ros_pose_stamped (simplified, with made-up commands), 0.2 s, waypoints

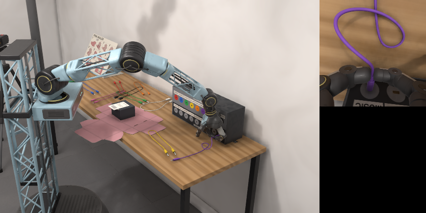R 945 -39 34, 21 14 -97, -66 75 -3, 0, tips 0 -14 156, 30 109 169, 0 8 158, -30 109 169. Base. Camera 615 -1928 1112, 1 91 -42, 100 -1 0
pose: {position: {x: 0.9450, y: -0.0393, z: 0.0344}, orientation: {x: -0.349, y: 0.928, z: 0.030, w: 0.127}}
gripper: {position: 0.0000}
thumb: {thumb_x: 0.0000, thumb_y: -0.0139, thumb_z: 0.1557}
index: {index_x: 0.0303, index_y: 0.1091, index_z: 0.1687}
middle: {middle_x: 0.0000, middle_y: 0.0081, middle_z: 0.1580}
ring: {ring_x: -0.0303, ring_y: 0.1090, ring_z: 0.1687}
base: {forward: 0.0000, left: 0.0000, turn_left: 0.000}

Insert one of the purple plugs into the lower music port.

pose: {position: {x: 0.9522, y: -0.0293, z: 0.0330}, orientation: {x: -0.351, y: 0.927, z: 0.030, w: 0.126}}
thumb: {thumb_x: 0.0000, thumb_y: 0.0026, thumb_z: 0.1462}
index: {index_x: 0.0303, index_y: 0.1013, index_z: 0.1736}
middle: {middle_x: 0.0000, middle_y: -0.0179, middle_z: 0.1400}
ring: {ring_x: -0.0303, ring_y: 0.1012, ring_z: 0.1736}
